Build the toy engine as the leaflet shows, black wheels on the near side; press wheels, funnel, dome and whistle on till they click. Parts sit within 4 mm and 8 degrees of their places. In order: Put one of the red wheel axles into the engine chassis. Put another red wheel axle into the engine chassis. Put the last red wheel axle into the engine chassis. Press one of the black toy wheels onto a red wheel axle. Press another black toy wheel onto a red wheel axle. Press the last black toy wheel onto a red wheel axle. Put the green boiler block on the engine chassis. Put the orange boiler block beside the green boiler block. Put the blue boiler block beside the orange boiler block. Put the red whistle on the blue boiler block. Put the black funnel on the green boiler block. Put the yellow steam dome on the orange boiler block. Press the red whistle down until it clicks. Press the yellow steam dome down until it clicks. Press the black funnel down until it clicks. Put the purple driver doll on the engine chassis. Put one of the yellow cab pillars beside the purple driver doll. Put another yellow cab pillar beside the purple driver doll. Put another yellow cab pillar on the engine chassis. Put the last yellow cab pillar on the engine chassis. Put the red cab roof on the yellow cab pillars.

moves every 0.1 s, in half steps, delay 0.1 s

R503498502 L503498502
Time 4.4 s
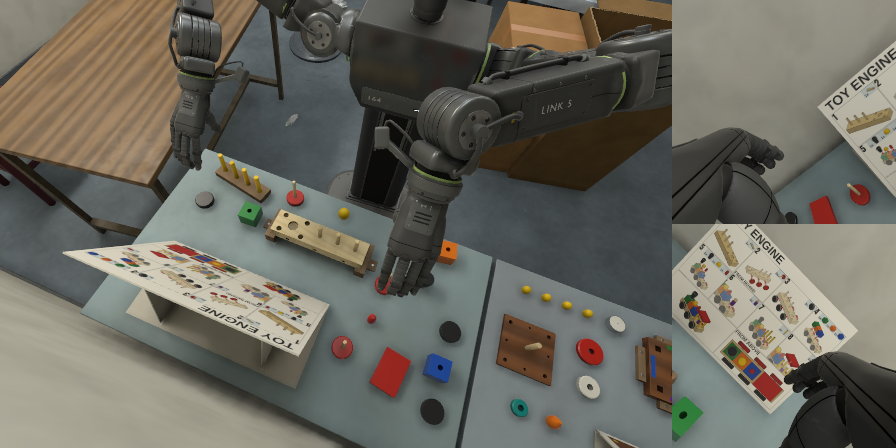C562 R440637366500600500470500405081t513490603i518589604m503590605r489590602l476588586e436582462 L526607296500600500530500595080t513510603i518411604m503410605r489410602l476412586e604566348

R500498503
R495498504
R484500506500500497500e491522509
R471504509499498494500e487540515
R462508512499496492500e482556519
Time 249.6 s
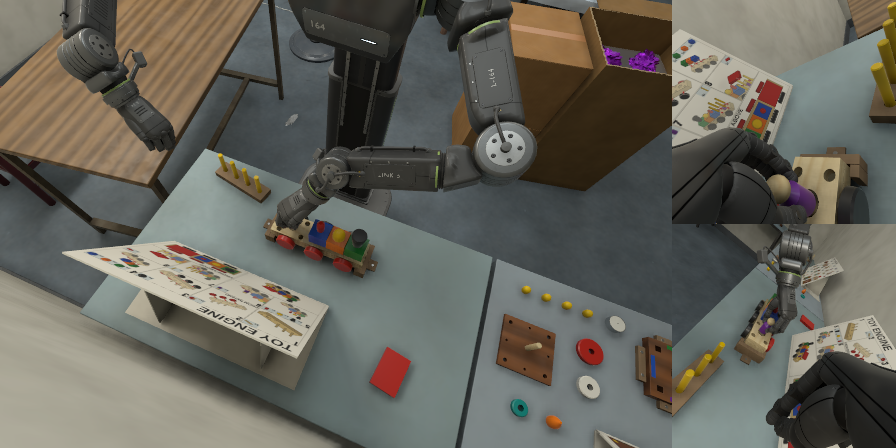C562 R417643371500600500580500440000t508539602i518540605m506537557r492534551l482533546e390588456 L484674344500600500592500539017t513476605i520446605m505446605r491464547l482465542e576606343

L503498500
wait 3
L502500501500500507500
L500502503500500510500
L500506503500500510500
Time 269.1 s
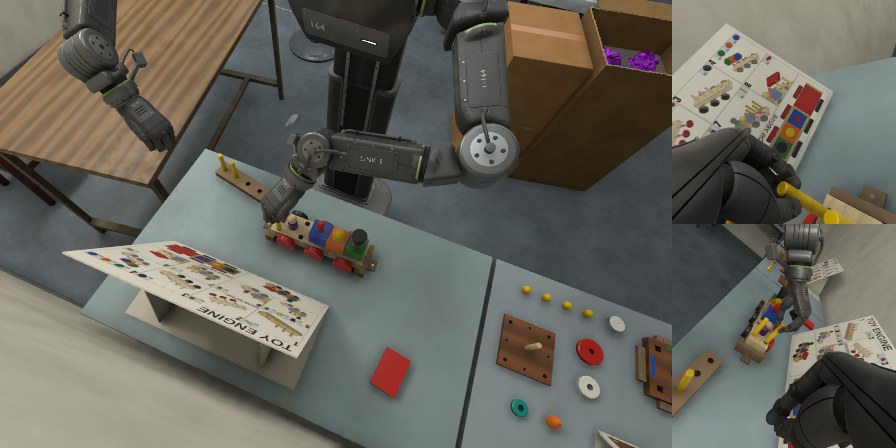C562 R417643371500600500580500440000t508539602i518540605m506537558r492535551l482533546e390588456 L475664342496600497579505561002t512468604i521452606m504455605r491464547l482465542e569607342

L504506501
L503508502i497510496m501502499r500499500
L502508501
L502510501
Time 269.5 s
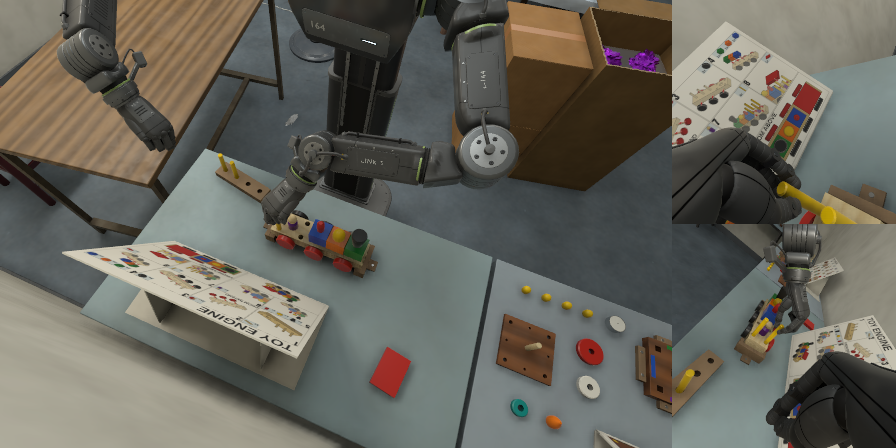C562 R417643371500600500580500440000t508539602i518540605m506537557r492534551l482533546e390588456 L476665342495600497579506561002t512468604i520452606m505455605r491464547l482465542e570608343

L502510501
L503510502
L503506502
hold
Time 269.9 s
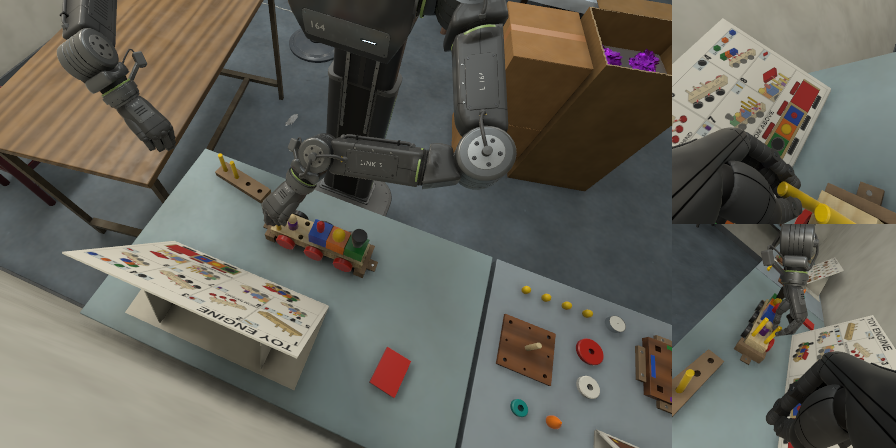C562 R417643371500600500580500440000t508539602i518540605m506537557r492534551l482533546e390588456 L476668342495600497579506561002t512469604i520452606m505456605r492464547l482465542e569609343

Lt502490496i498509496m500501500
hold
L502500501
Lt501493498i498507498
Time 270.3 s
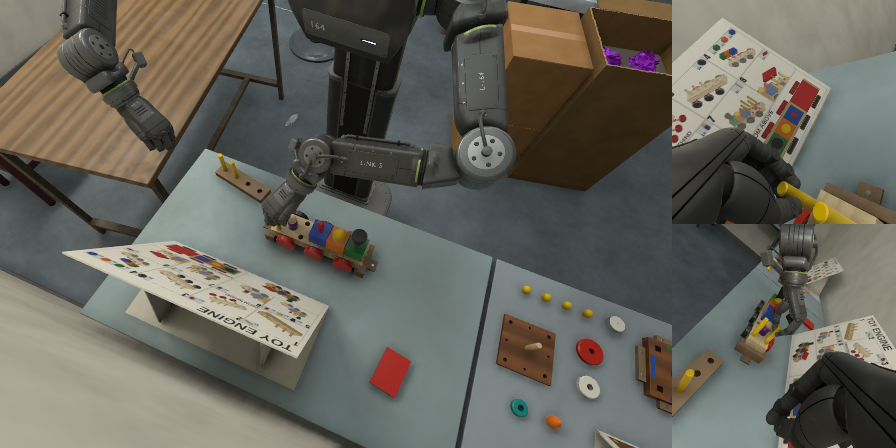C562 R417643371500600500580500440000t508539602i518540605m506537557r492534551l482533546e390588456 L476668342495600497579506561002t512468604i520451605m505456605r492464547l482465542e569609343

Lt500498500i499503500m500501500
Lt500501500i500499500m500499500
Lt500501500m500498500
Lt500502500i500498500m500497500
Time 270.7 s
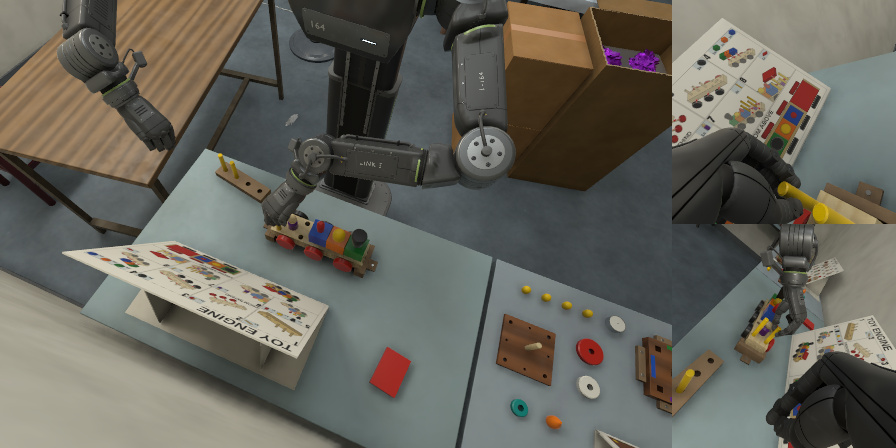C562 R417643371500600500580500440000t508539602i518540605m506537557r492534551l482533546e390588456 L475668342495600497579506561005t512470604i521450606m505455605r492464547l482465542e569609343

Lt500502500i500498500m500496500
Lt500506500i500495499m500492500r500501501l500500501
Lm500492500l500501503
Lr500502505l500502505
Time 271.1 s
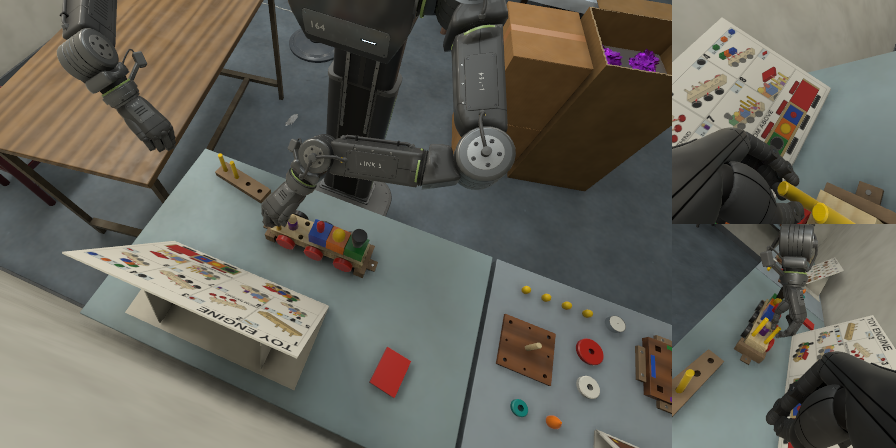C562 R417643371500600500580500440000t508539602i518540605m506537557r492534551l482533546e390588456 L475668342495600497579506561015t512475604i521446605m505448605r492464547l481465543e569609343

Li499499500r500501504l500501503
L503496500t501501500i499499500m500498500l501502503
L503484500r500500504l501501502
L503472502t500501500r500501504l501501502
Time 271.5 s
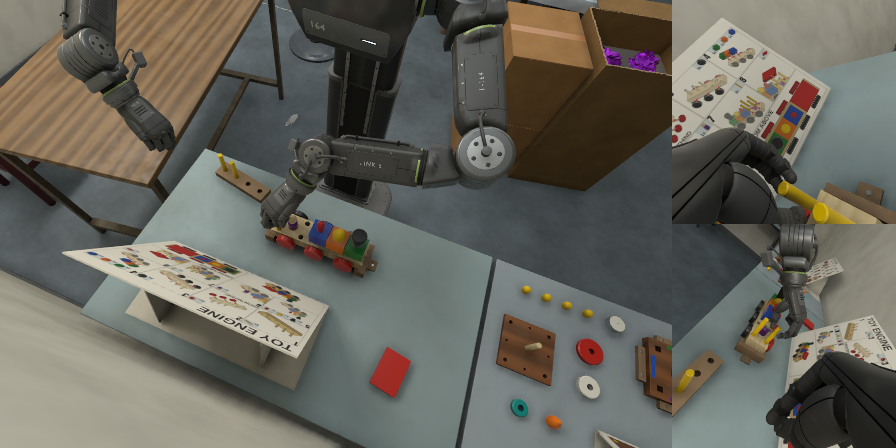C562 R417643371500600500580500440000t508539602i518540605m506537557r492534551l482533546e390588456 L476667342495600497579506562019t513477604i520444605m505445605r492466552l482468548e569609343

L503462502
L499460504t500503500i500497500m500497500l500500501
L486468520501504498500e483482493
L470478542501508498500e462490495
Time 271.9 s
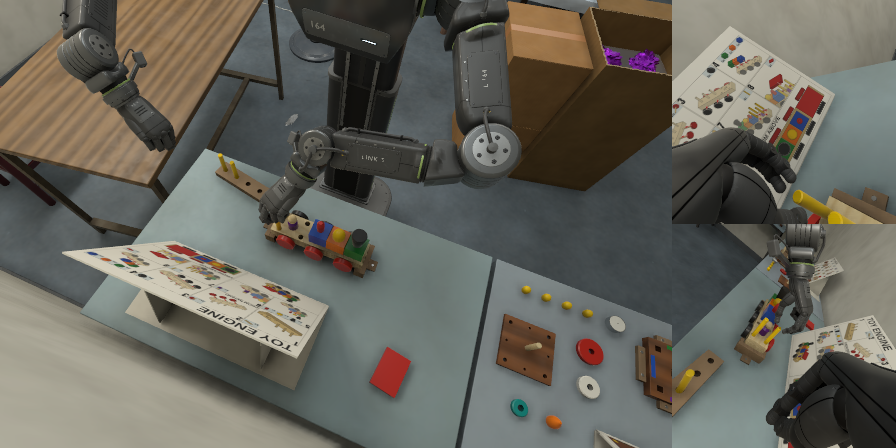C562 R417643371500600500580500440000t508539602i518540605m506537557r492534551l482533546e390588456 L475661342495600497579506561023t512478604i520443605m505443605r492467555l482468549e570607342

L452484564501512498500l500499501e441496497
L439486579501514498500
L431486591502516497500
L426488597502516497500
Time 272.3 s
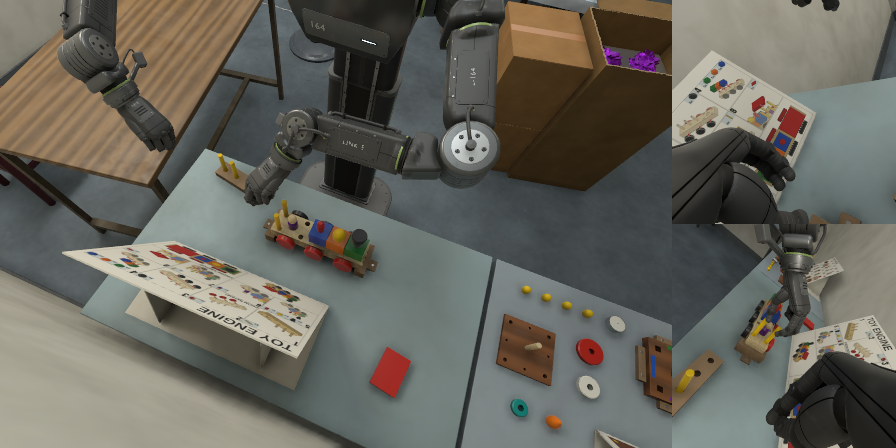C562 R417643371500600500580500440000t508539602i518540605m506537557r492534551l482533546e390588456 L465658356497600498584504554025t513479604i520441605m505441605r492467555l482467550e557606342

L425492602502518497500e401508523
L427498600501518498500e402506528
Rt501500499 L431506593501516498500
Ri501500500 L438516584501514498500
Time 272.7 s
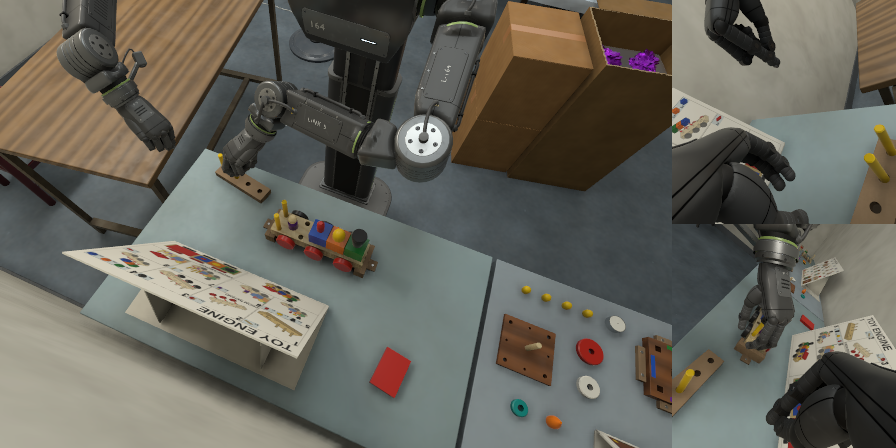C562 R417643371500600500580500440000t508539602i518540605m506537557r492534551l482533546e390588456 L451658373499600500589501545025t513479604i520441605m505441605r492467555l482467550e539608347

L450528567501512498500
L463536552500510500500
Ri500501500 L477540535e476534530
L489538519500504500500e493542527
